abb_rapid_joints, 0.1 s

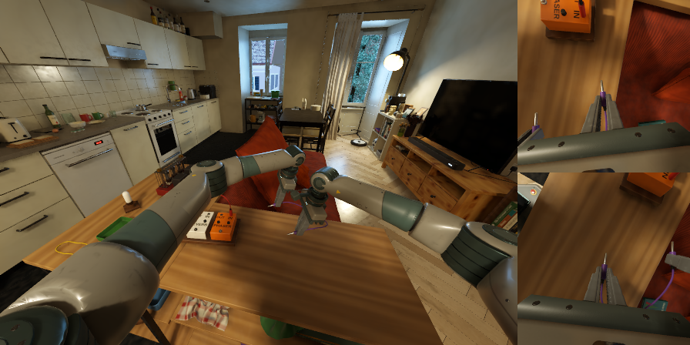R joints 82 7 -86 78 -95 81 -51, 645 101 103, 0 20 -98, 85 51 11, 12. L joints 84 22 -84 62 74 -98 -20, 761 235 109, -1 21 -98, 85 51 10, 12. Torso joints 675. Base. Head 25 29. Camera 140 40 646, 78 37 -50, 43 -90 0
T_ROB_R: MoveAbsJ [82.2,6.8,-85.7,77.7,-94.7,80.5,-51.5], vmax, fine, tool0;
T_ROB_R: g_MoveTo 12.2;
T_ROB_L: MoveAbsJ [83.6,22.2,-84.0,62.3,73.8,-98.1,-19.6], vmax, fine, tool0;
T_ROB_L: g_MoveTo 12.2;
Set_torso [675.1];
Set_base [0.0,0.0,0.0];
Set_head [25.4,29.5];

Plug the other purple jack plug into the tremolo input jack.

T_ROB_R: MoveAbsJ [88.0,3.3,-90.9,80.4,-102.0,84.1,-51.5], vmax, fine, tool0;
T_ROB_R: g_MoveTo 0.0;
T_ROB_L: MoveAbsJ [81.9,32.2,-77.9,74.3,73.2,-88.9,-11.0], vmax, fine, tool0;
T_ROB_L: g_MoveTo 0.0;
